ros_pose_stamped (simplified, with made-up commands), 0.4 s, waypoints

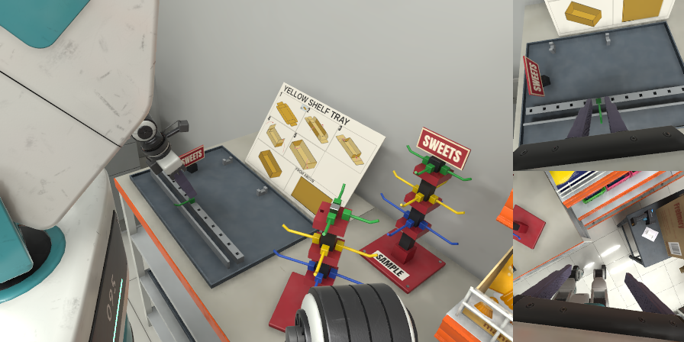R 334 -133 277, 0 0 -100, -17 -98 0, 128. L 219 619 76, 37 17 -91, 44 -90 1, 30. Base. Camera 239 -263 763, 16 80 -58, 99 -17 4
right_pose: {position: {x: 0.3339, y: -0.1333, z: 0.2765}, orientation: {x: -0.996, y: 0.088, z: -0.001, w: 0.001}}
right_gripper: {position: 0.1280}
left_pose: {position: {x: 0.2189, y: 0.6189, z: 0.0764}, orientation: {x: -0.953, y: -0.221, z: -0.203, w: 0.044}}
left_gripper: {position: 0.0299}
base: {forward: 0.0000, left: 0.0000, turn_left: 0.000}

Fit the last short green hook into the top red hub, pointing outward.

right_pose: {position: {x: 0.3343, y: -0.1335, z: 0.2762}, orientation: {x: -0.996, y: 0.087, z: -0.001, w: 0.001}}
left_pose: {position: {x: 0.2198, y: 0.6200, z: 0.0483}, orientation: {x: -0.952, y: -0.222, z: -0.204, w: 0.046}}
base: {forward: -0.0001, left: -0.0001, turn_left: 0.000}
